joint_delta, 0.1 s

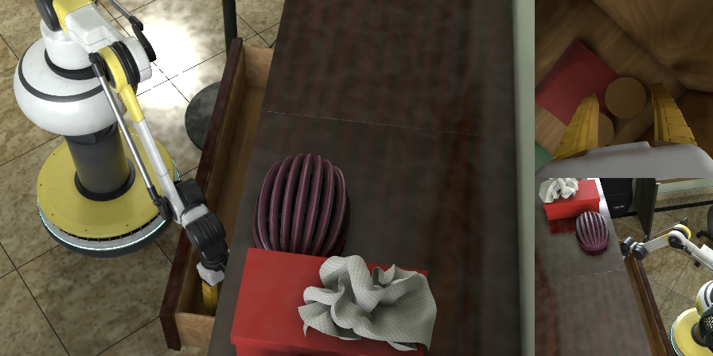R joints 48 76 143 3 75 169, 535 -540 578, 21 -16 -96, -61 -79 0, 96. Torso joints 19. Camera 795 -1434 2367, -11 58 -81, 99 16 -1

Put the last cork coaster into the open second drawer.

R503452498502486497499
